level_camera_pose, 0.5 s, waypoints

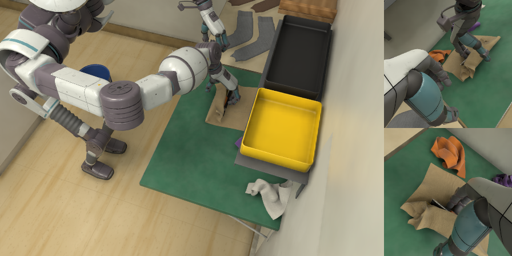R 111 1083 916, -23 97 9, 92 25 -31, 90, tips 21 2 153, 30 113 154, 6 113 154. L 82 981 1109, 1 100 -1, -71 1 70, 49, tips 22 -23 153, 30 -93 155, 6 -93 155. Base. Camera 1918, -1 83 56, 100 1 0
R528771479477597509592525469090t500500500i500500500m500500500 L520745527501600499429501570049t500500500i500500500m500500500 B500500500

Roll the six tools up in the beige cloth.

R527771479477597509592525469090 L520745527501600499429501570050i500501500
